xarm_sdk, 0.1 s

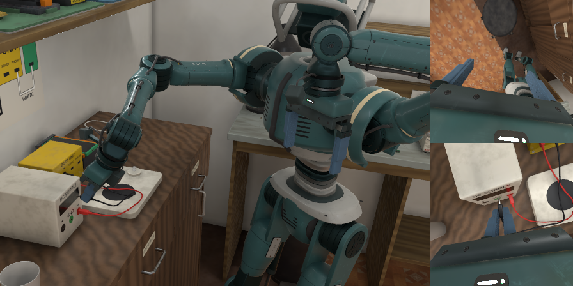R 606 -132 122, 31 -38 -87, -77 -64 1, 10. L 311 276 350, 0 0 -100, 0 -100 0, 110. Base. Camera 887 787 713, -52 -74 -43, -83 55 6
right.set_servo_cartesian([606.2, -131.7, 121.8, 179.3, -29.4, -50.1])
right.set_gripper_position(75)
left.set_servo_cartesian([311.5, 276.0, 350.4, -180.0, 0.0, 0.0])
left.set_gripper_position(850)
base.move(0.0, 0.0, 0.0)

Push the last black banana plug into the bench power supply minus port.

right.set_servo_cartesian([637.3, -110.1, 107.8, 179.7, -29.8, -46.3])
right.set_gripper_position(0)
left.set_servo_cartesian([311.6, 276.3, 350.3, -180.0, 0.0, 0.0])
